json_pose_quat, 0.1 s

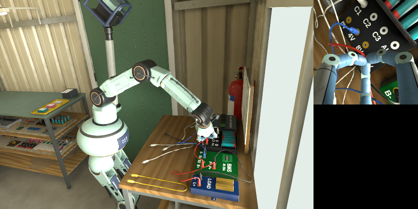R 600 -11 74, 1 54 -84, 34 -79 -50, 0, tips 0 -6 134, 11 3 133, -6 3 135. Base. Camera 714 -1019 711, -33 86 -39, 94 32 -9
{"arm": {"position": [0.600, -0.011, 0.074], "rotation": [0.275, -0.945, -0.167, -0.053], "gripper": 0.000, "thumb": [0.000, -0.006, 0.134], "index": [0.011, 0.003, 0.133], "middle": [-0.006, 0.003, 0.135]}, "base": [0.000, 0.000, 0.000]}

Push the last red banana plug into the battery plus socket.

{"arm": {"position": [0.600, -0.011, 0.072], "rotation": [0.192, -0.966, -0.170, -0.037], "thumb": [0.000, 0.000, 0.130], "index": [0.005, 0.003, 0.130], "middle": [0.004, -0.002, 0.129]}}
